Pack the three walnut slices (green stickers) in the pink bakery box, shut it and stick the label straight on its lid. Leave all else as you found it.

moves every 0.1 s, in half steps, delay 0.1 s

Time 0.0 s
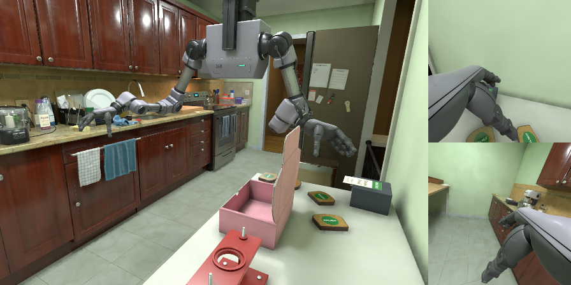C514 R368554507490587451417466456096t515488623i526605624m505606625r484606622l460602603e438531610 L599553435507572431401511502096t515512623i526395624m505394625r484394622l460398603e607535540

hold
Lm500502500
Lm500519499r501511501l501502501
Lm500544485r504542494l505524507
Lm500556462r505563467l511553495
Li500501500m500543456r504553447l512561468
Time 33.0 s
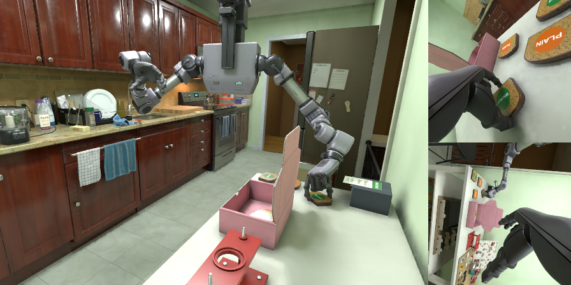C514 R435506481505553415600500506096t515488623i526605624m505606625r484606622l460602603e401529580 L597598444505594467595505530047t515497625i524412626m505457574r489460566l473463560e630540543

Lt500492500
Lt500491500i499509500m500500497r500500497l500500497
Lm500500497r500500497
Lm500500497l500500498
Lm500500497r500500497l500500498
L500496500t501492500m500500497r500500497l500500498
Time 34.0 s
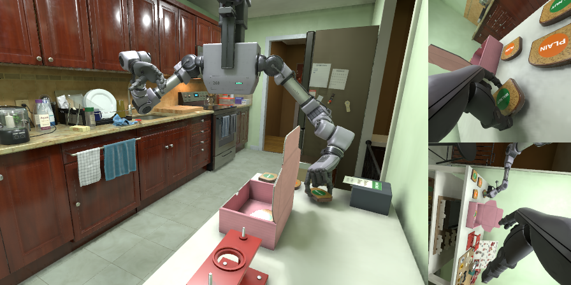C514 R435506481505553415600500506096t515488623i526605624m505606625r484606622l460602603e401529580 L596590444506594466595505530043t514494624i524415626m505456566r488459558l473462554e637534544

L437430553501482501500m500499498r500499499l500499498
L415452568500476500500
L405466564500474500500
L404468550500472500500
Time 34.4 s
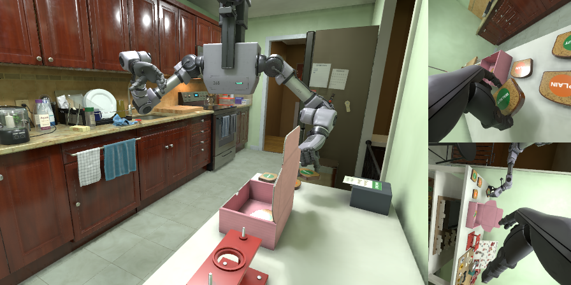C514 R435506481505553415600500506096t515488623i526605624m505606625r484606622l460602603e401529580 L582576456511594467590504543043t515494624i524415626m505456563r488458556l473461552e631541554

L409476500500476500500t500492500m500499499r500499499l500499499
L415488445500482500500
L416492408500486500500
L420496395500490500500
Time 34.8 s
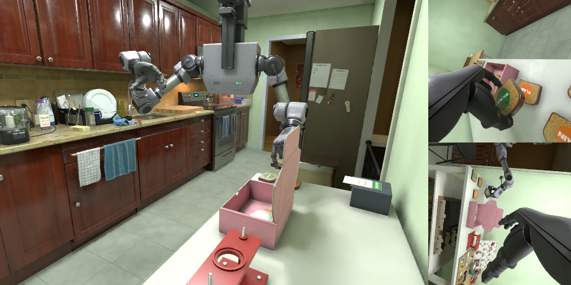C514 R435506481505553415600500506096t515488623i526605624m505606625r484606622l460602603e401529580 L565572455516594469582505557044t515494624i524415626m505455563r488457556l472460551e599559553

L425500392501494499500
L428500392501494499500
L430498394500492500500
L431498398497492500500
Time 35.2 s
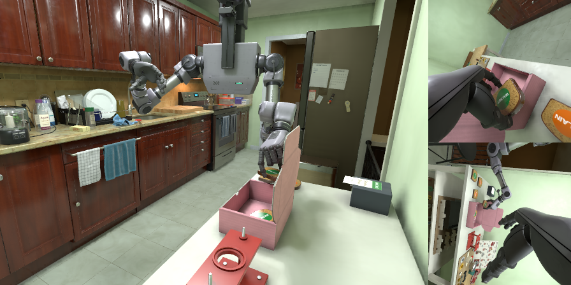C514 R435506481505553415600500506096t515488623i526605624m505606625r484606622l460602603e401529580 L547571429518594472577504564044t514494624i524415626m505454562r488457555l472460551e564555527

L443500414497494500500
L457500438
L478500465
L491502486500500500500
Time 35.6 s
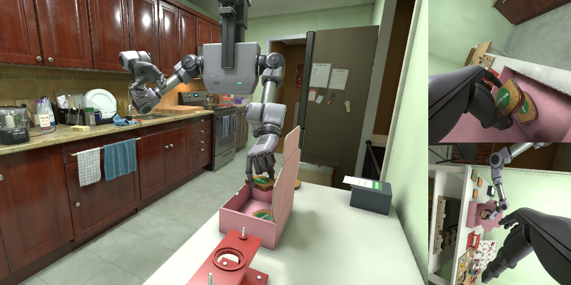C514 R435506481505553415600500506096t515488623i526605624m505606625r484606622l460602603e401529580 L536571413519594472574505567044t514494624i524415626m505454562r488457555l472460551e556548517

hold
hold
hold
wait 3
L503502500
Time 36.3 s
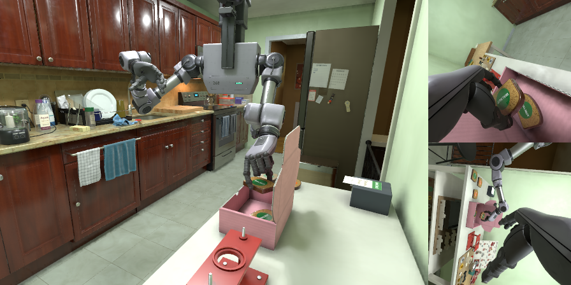C514 R435506481505553415600500506096t515488623i526605624m505606625r484606622l460602603e401529580 L536571412519594472574505567044t514494624i524415626m505454562r488457555l472460551e555547516

hold
L500500500
hold
L501504499
L507520496
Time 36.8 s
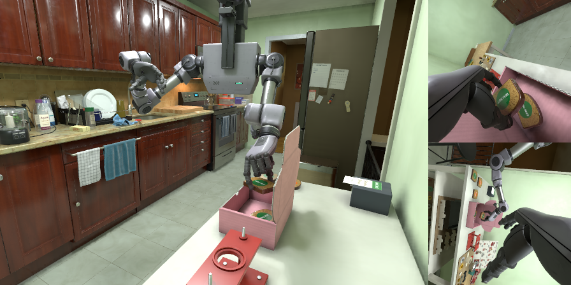C514 R435506481505553415600500506096t515488623i526605624m505606625r484606622l460602603e401529580 L536571412519594472574505567044t514494624i524415626m505454562r488457555l472460551e556547516

L514540491
L517558488
L517566488
L511566494
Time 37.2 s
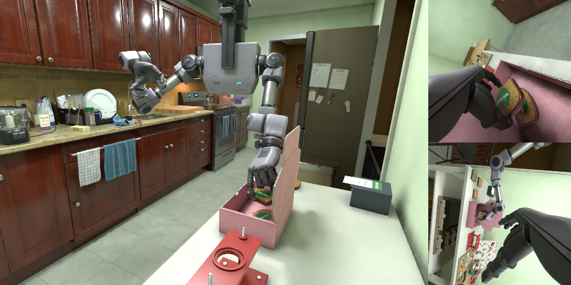C514 R435506481505553415600500506096t515488623i526605624m505606625r484606622l460602603e401529580 L539581410519594472574504567044t514494624i524415626m505454562r488457555l472460551e558548516

L504560498
L500542500
L501522499
L501510499
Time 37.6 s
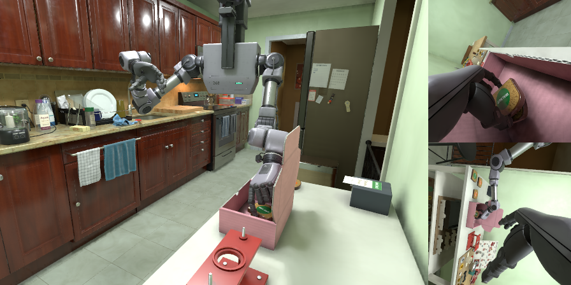C514 R435506481505553415600500506096t515488623i526605624m505606625r484606622l460602603e401529580 L540593410519594472574504567044t514494624i524415626m505454562r488457555l472460551e560549517

hold
hold
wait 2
L500502500t501495500i499505500
L500504500t500499500i500501500
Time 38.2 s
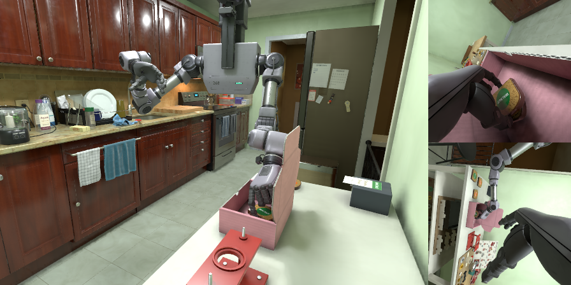C514 R435506481505553415600500506096t515488623i526605624m505606625r484606622l460602603e401529580 L540593409519594472574505567044t514494624i524415626m505454562r488457555l472460551e560549517

Lt500501500i500499500
hold
Lt500501500i500499500
Lt500501500i500499500
Lt500504500i500496500
Lt501508500i501491500m500501504r500502504l500501503
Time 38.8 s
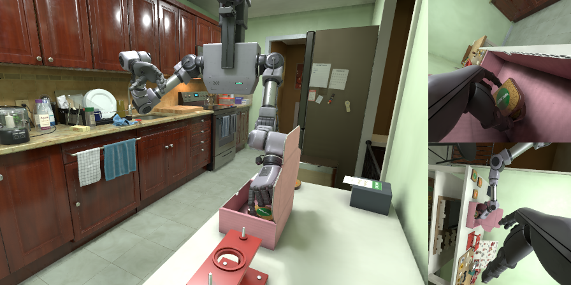C514 R435506481505553415600500506096t515488623i526605624m505606625r484606622l460602603e401529580 L540594409519594472574505567048t514496624i524413626m505454562r488457555l472460551e560549517

Lt501510500i501489500m500501506r500503506l501502505
Lt501511499i501489499r500503507l501502507
Lt500509499i501490499m500500506r500501506
Lm500500505r500500505l500500504
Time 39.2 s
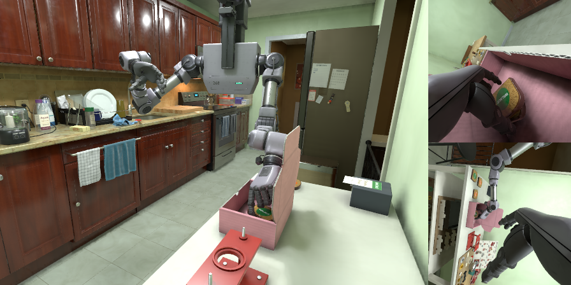C514 R435506481505553415600500506096t515488623i526605624m505606625r484606622l460602603e401529580 L540594409519594472574505567067t515510624i526399625m505456569r489460563l473463557e560549517

Lm500501505
L500490500
L500472500
L494444503m500500501
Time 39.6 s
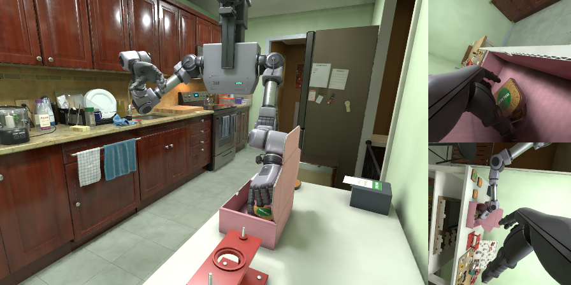C514 R435506481505553415600500506096t515488623i526605624m505606625r484606622l460602603e401529580 L540592409519594472574505567071t515512623i526395624m505457573r489460566l473462559e560549517

L487416505
L488412530500512500500
L500426568500530500500
L518454601500548500500
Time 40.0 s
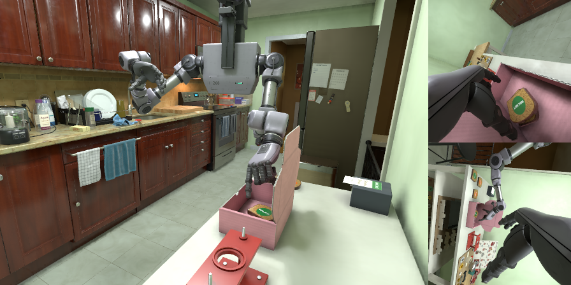C514 R435506481505553415600500506096t515488623i526605624m505606625r484606622l460602603e401529580 L538575414517594470579505562071t515512623i526395624m505456574r489460566l473462559e559549518

L535482620500562500500
L544498629503568500500
L546502630503570500500
L547506629503570500500
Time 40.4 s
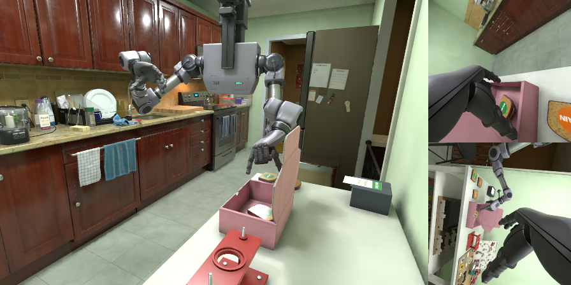C514 R435506481505553415600500506096t515488623i526605624m505606625r484606622l460602603e401529580 L545571440503594465598505521071t515512623i526395624m505456574r489460566l473462559e576557530

L546514627503564500500
L544526626503558503500
L543538622503548503500
L541548615504540501500
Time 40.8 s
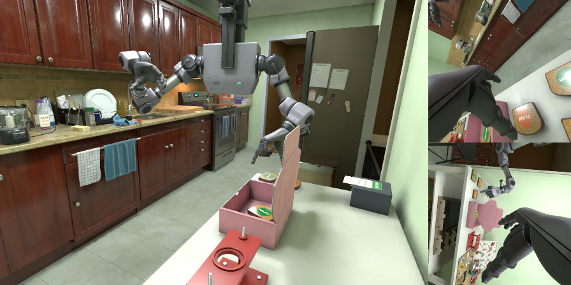C514 R435506481505553415600500506096t515488623i526605624m505606625r484606622l460602603e401529580 L555575471487594467596504472071t515512623i526395624m505456574r489460566l473462559e615551548

L537556610504532501500
L530550591501524501500
L524538566501518501500
L514520535501510501500
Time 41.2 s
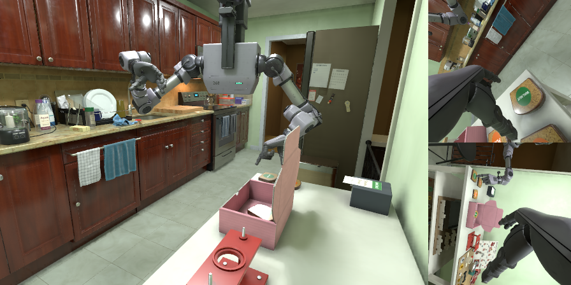C514 R435506481505553415600500506096t515488623i526605624m505606625r484606622l460602603e401529580 L562586491480594471588504454071t515512623i526395624m505456574r489460566l473462559e631542560

L505508513
hold
hold
hold
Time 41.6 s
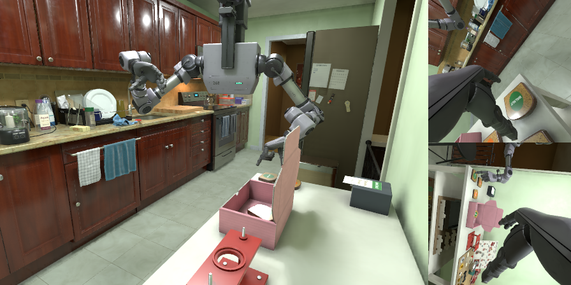C514 R435506481505553415600500506096t515488623i526605624m505606625r484606622l460602603e401529580 L562587492480594472588505452071t515512623i526395624m505456574r489460566l473462559e632541561

hold
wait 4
L500516500t500495501i499505501
L500532500t500491501i499508501
L497538500t500491501i499508501
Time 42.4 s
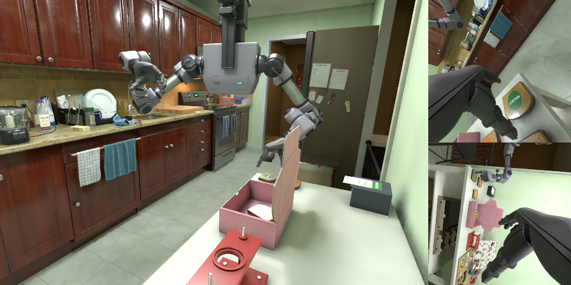C514 R435506481505553415600500506096t515488623i526605624m505606625r484606622l460602603e401529580 L562589492479594472588505452067t515510624i526398625m505456574r489460566l473462559e631542561

L497536500t500497501i500503501
L500532500t500493501i499507501m500500499r500500499l500500499
L500528500t500498500i500501500m500500501r500500501l500500501
L500516500t500494500i499505500m500500499r500500499l500500499
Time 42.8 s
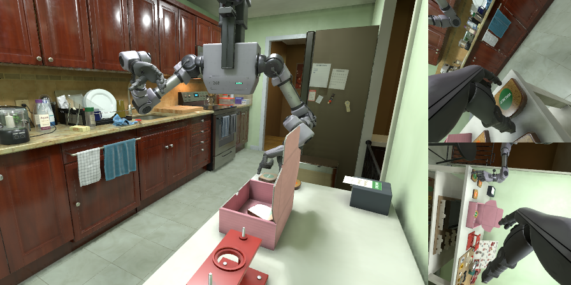C514 R435506481505553415600500506096t515488623i526605624m505606625r484606622l460602603e401529580 L562597492479594472588505452053t515500625i525407626m505456574r489460565l473462559e623548565

Lt500493500i500506500m500500497r500500497l500500497
Lt500503500i500499500m500500501r500500501l500500501
Lm500500501r500500501l500500501
Lt500501499i500499499l500500502
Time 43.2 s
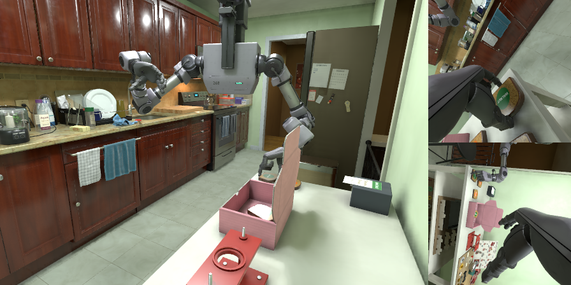C514 R435506481505553415600500506096t515488623i526605624m505606625r484606622l460602603e401529580 L562598492479594472588505452053t515500625i525407626m505457574r489460566l473462559e623548565

Lt500498499
hold
Lt500496500i500504500
Lt500494500i499506500
Lt500494500
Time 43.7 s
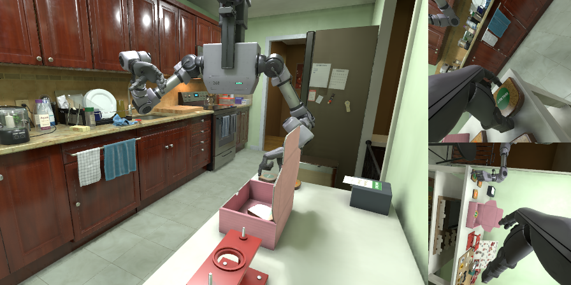C514 R435506481505553415600500506096t515488623i526605624m505606625r484606622l460602603e401529580 L562598492480594472588505452048t515497624i524411626m505456574r489460566l473462559e623548565

Lt500499500i500501500
Lt500496500i500504500
Lt500491500i499509500m500500497r500500497l500500498
hold
Lt501490500i499510500m500500497r500500497l500500497
Lm500500497r500500497
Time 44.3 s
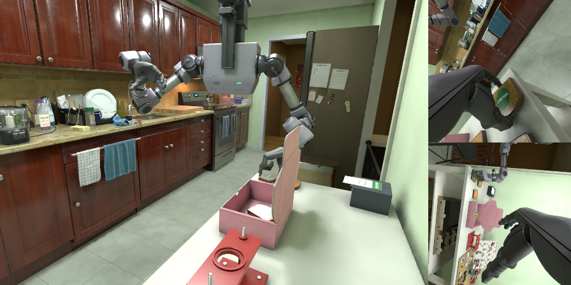C514 R435506481505553415600500506096t515488623i526605624m505606625r484606622l460602603e401529580 L562598492479594472588505452043t514494624i524414626m505456571r489460563l473462557e623548565

Lm500500497l500500498
Lm500500497r500500497l500500498
hold
L501496499500498500500m500500497r500499497l500499498
L498476493
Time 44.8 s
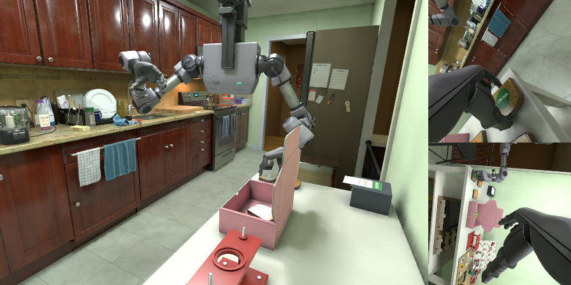C514 R435506481505553415600500506096t515488623i526605624m505606625r484606622l460602603e401529580 L562598492480594472588505452043t514493624i524415626m505456568r489460560l473462555e623548565

L494452480500496500500m500500497r500499498l500499498
L484436450500488500500
L473428420500480500500m500499498r500499498l500499498
L464428404500474500500
